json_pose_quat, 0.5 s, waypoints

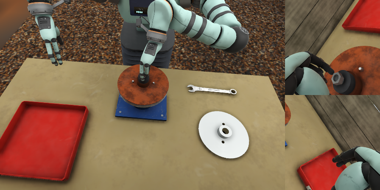R 493 -290 252, 0 0 -100, 96 26 0, 81, tips 13 -10 103, 18 89 104, 3 90 105. L 502 9 192, 0 0 -100, -97 26 0, 37, tips 12 -5 104, 13 -72 105, 6 -37 62. Base. Camera 905 14 638, -56 -2 -83, -7 100 3
{"right": {"position": [0.493, -0.290, 0.252], "rotation": [0.001, -0.606, -0.795, 0.000], "gripper": 0.081, "thumb": [0.013, -0.010, 0.103], "index": [0.018, 0.089, 0.104], "middle": [0.003, 0.090, 0.105]}, "left": {"position": [0.502, 0.009, 0.192], "rotation": [0.001, 0.610, -0.793, 0.000], "gripper": 0.037, "thumb": [0.012, -0.005, 0.104], "index": [0.013, -0.072, 0.105], "middle": [0.006, -0.037, 0.062]}, "base": [0.000, 0.000, 0.000]}

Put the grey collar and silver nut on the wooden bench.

{"right": {"position": [0.493, -0.290, 0.251]}, "left": {"position": [0.510, 0.002, 0.187], "rotation": [0.000, 0.610, -0.792, 0.000], "gripper": 0.039, "thumb": [0.013, -0.004, 0.104], "index": [0.013, -0.074, 0.105]}}
